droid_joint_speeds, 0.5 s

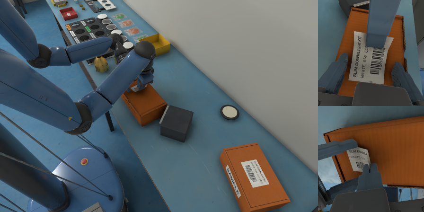R joints -21 12 96 14 -104 20, 475 -12 922, -2 24 -97, 7 -97 -24, 0. L joints -2 4 86 52 -86 -89, 473 29 894, 5 -79 -61, -100 -4 -4, 78. Torso joints 758. Base. Camera 218 -615 1578, 32 55 -77, 87 -50 0

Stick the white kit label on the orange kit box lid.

[0.09, -0.02, 0.06, 0.23, 0.01, -0.02, 1.00, 0.00, 0.00, 0.00, 0.00, 0.00, 0.00, 0.17, 0.000, 0.000, 0.000, 0.000]
